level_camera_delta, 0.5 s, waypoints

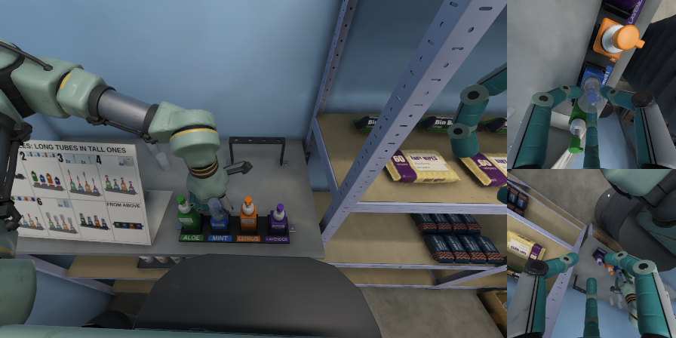R 227 132 117, 0 100 0, -100 0 -5, 45, tips 0 -31 147, 26 15 146, -26 15 146. L -100 458 272, 0 100 2, 75 1 -66, 33, tips 0 24 146, 21 -13 146, -21 -12 146. Base. Camera 1446, 0 76 65, 100 0 0

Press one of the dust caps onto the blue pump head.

R501500499500500500501i500500500m500500500 L500513499500500500486t500479490i474517484m527515484 B500500500
